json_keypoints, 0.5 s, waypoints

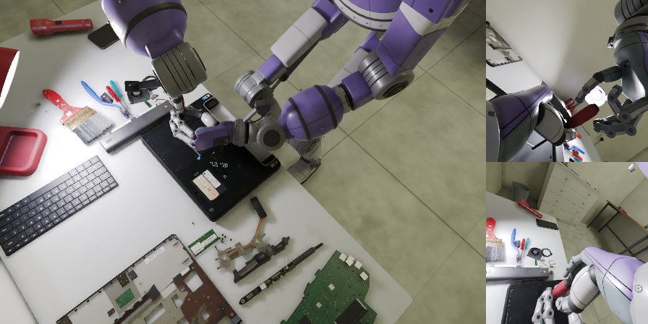R 417 -80 161, 2 2 -100, -57 -82 -3, 40, tips 15 19 124, 24 74 125, 6 74 125, -10 40 66. L 425 -82 107, 21 -98 -2, -98 -21 -5, 10, tips 16 -30 125, 21 -54 126, 4 -55 125, -10 -34 100. Base. Camera 655 340 788, -35 -30 -89, -76 65 8
{"right": {"points": [414.4, -83.2, 281.4, 434.5, -55.8, 162.4, 400.2, -105.0, 160.4], "thumb": [14.8, 19.2, 124.5], "index": [23.6, 73.9, 124.9], "middle": [6.5, 74.5, 125.0], "ring": [-10.2, 40.0, 65.9]}, "left": {"points": [400.0, 35.2, 108.9, 410.9, -85.2, 106.1, 439.7, -79.0, 107.5], "thumb": [15.5, -29.9, 124.8], "index": [21.0, -54.2, 125.7], "middle": [3.9, -54.7, 125.3], "ring": [-10.1, -34.4, 99.5]}, "base": [0.0, 0.0, 0.000]}

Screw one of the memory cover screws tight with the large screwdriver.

{"right": {"points": [417.8, -81.7, 279.2, 431.1, -64.1, 159.9, 410.3, -93.8, 158.7], "thumb": [14.8, 32.7, 124.5], "index": [23.6, 62.8, 124.9], "middle": [6.5, 61.4, 125.1], "ring": [-10.2, 40.0, 66.0]}, "left": {"points": [399.9, 35.4, 108.7, 410.7, -85.0, 106.0, 439.9, -78.7, 107.4], "index": [21.1, -54.0, 125.6], "middle": [3.9, -54.8, 125.3], "ring": [-10.1, -34.3, 99.5]}, "base": [0.0, 0.2, 0.000]}
